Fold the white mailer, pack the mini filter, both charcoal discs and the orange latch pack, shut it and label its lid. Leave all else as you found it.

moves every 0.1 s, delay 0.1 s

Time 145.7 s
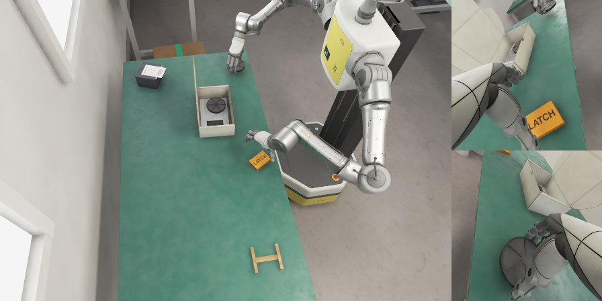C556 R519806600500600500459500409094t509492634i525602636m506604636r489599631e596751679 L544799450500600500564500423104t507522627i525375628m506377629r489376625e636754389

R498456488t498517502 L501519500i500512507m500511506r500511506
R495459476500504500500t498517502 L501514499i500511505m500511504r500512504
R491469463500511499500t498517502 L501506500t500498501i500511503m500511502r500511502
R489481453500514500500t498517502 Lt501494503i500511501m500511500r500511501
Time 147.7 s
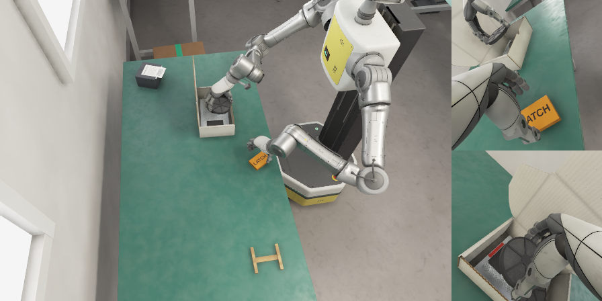C556 R496789503500600501404500472094t509492633i525602636m507603636r489599631e546772589 L544806449500600500564500423078t511496634i525402635m506402635r489401631e637757390

Rt497517502
R500501501t497517502
Rt497517502
Rt497517502
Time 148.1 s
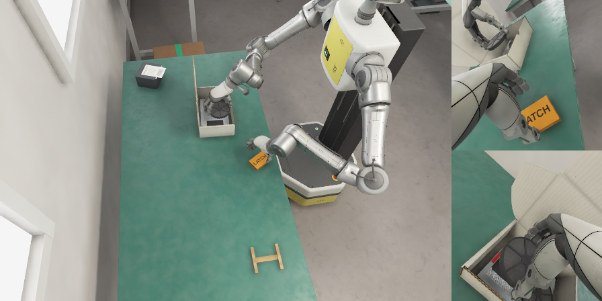C556 R495791502500600500404500473094t509492633i525602636m507603636r489599631e546773587 L544806450500600500564500423078t511496634i525402635m506402635r489401631e637757390

Rt497517502
Rt497517502
R501499502t497517502
Rt497517502
Rt497517503
Rt497517503m501495500
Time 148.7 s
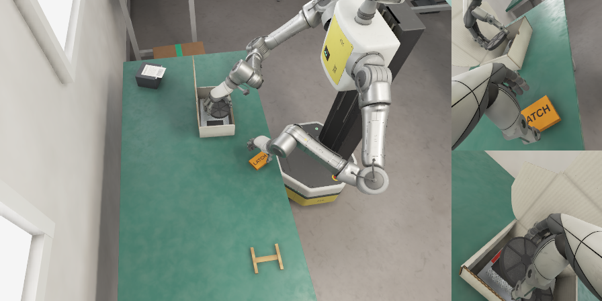C556 R495791502500600500404500473094t509492633i525601636m507603636r489599631e546773587 L544806450500600500564500423078t511496634i525402635m506402635r489401631e637757390

Rt497517502
R500501501t497517502 L501500501
R496508501t497516502m500495500 L501503500
R493517500t497516502i498491501 L501507500500499500500
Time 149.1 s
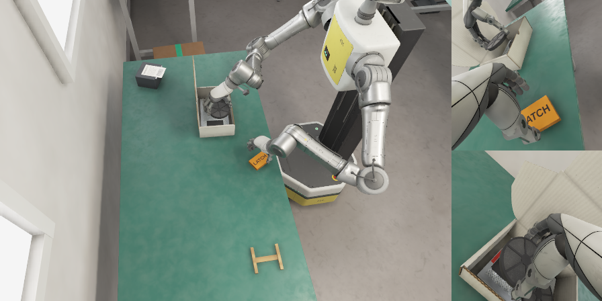C556 R495791502500600500404500473094t509492633i525601636m507603636r489599631e546773587 L544806450500600500564500423078t511496634i525402635m506402635r489401631e637757390

R495526500t497515502e505505502 L500510501e501510505
R499532501t497515502e507508503 L500511501e501510506
R500532502t497515502e509511503 L501511501
R501530501t497515502e509511501 L501511501
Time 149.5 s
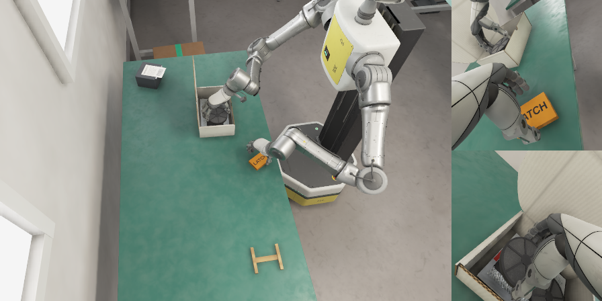C556 R493805502500600501404500473094t509492633i525601636m507603636r489599631e549777589 L544811449500600500564500423078t511496634i525402635m506402635r489401631e638761392

R501522501t497515502m500496500e507507500 L501510501
R501513501t497515502e504504500 L501509501
R501508501t497515502e502502499 L501507501
R501504501t497515502 L501504501
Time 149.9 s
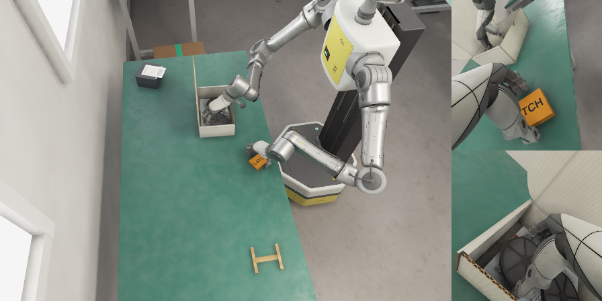C556 R493813501500600500404500473094t509492633i525601636m507603636r489599631e552779589 L544816449500600500564500423078t511496634i525402635m506402635r489401631e638763393

Rt497515502 L501501501
Rt497515502
Rt497515502
Rt498508501i500496500m500498500r500499500 Lt501496500i500503500m500504500r500503500
Rt500501500i500500501m500500501r500500501 Lt501493500i500507500m500507500r500507500
Rt500499500i500501500m500501500r500501500 Lt502490500i500510500m500510500r500509500
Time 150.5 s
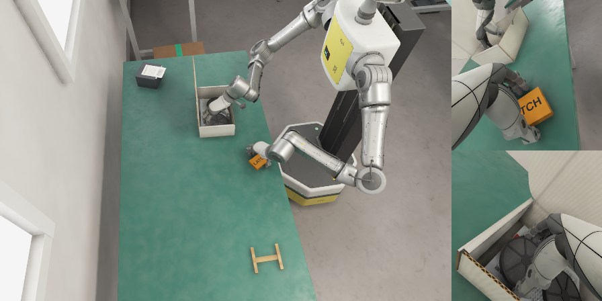C556 R493813501499600500404500473095t509492633i525602636m507604635r489599631e552779589 L544816449500600500564500423075t511494634i525403635m506404635r489402631e639763394

Rm500501500r500501500 Lt502489500i500511500m500511500r500510500
Rt500499501i500501500m500501500r500501500 Lt502489500i500511500m500511500r500511500
Rm500502500r500502500 Lt500499500i500501500m501500500r500507500
Rt500496499i500506500m500505500r500505500 Lt500493500i500502500m500499500
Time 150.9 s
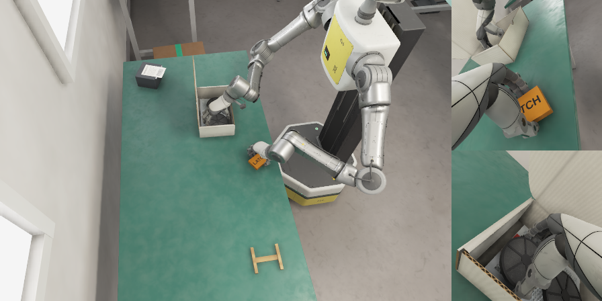C556 R493813502500600500404500473099t509489633i525604636m507605636r489601631e552779589 L544816449500600500564500423055t513486634i525415636m506415635r489415632e639763394

Rt499495497i499510498m500509498r500510500 Lt501487498i500504499m500500499
Rt500496498i499512497m500508499r500512499 Lt501486498i500506499m500503499r500503499
Rt500500499i500507498r500510499 Lt501485498i499509499m500505499
Rt500502501i500501500r500505499 Lt501486498i499510499m500506499
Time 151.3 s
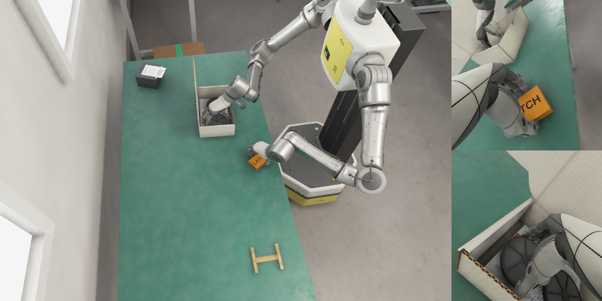C556 R493814501500600500404500473104t508485631i524615634m507614635r489612631e552779589 L544816449500600500564500423054t513484634i525414635m507414635r489415631e639763394

Rt500503502 Lt500486499m500505500
Rt500502501 Lt500486498
Lt500485498i500508499
Lt500485498
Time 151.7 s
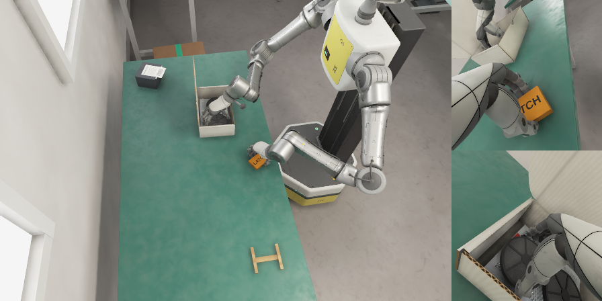C556 R493813501500600500404500473104t508488632i524614634m507615635r489615631e552779589 L544816449500600500564500423053t513484634i525415635m507415635r489416631e639763394

Lt500485498
Lt500485498
Lt500485498
Lt500485498
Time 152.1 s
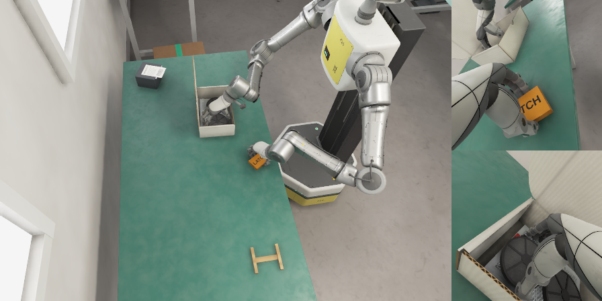C556 R493813501500600500404500473104t509488632i524614634m507615635r489615631e552779589 L544816449500600500564500423053t513484634i525415635m507415635r489416631e639763394

Lt500485498
Lt500485498
Lt500485498
L500499502t500485498
Lt500485498
Lt500485498
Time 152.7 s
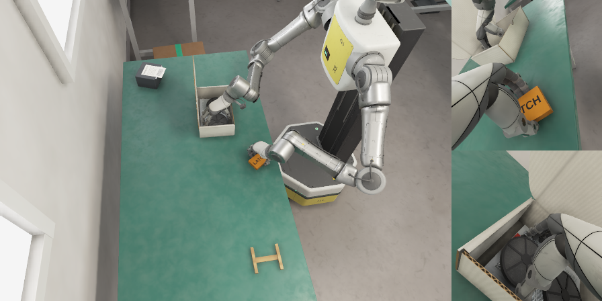C556 R493813501500600500404500473104t509488632i524614634m507615635r489615631e552779589 L544816450500600500564500423053t513484634i525415635m507415635r489416631e638763394

Lt500485498
L501498501t500485498
R501494501 L501496501t500485498
R501486501 L501492501t500485498
R501477501 L501485501t500485498
R502471501 L501479501t500485498
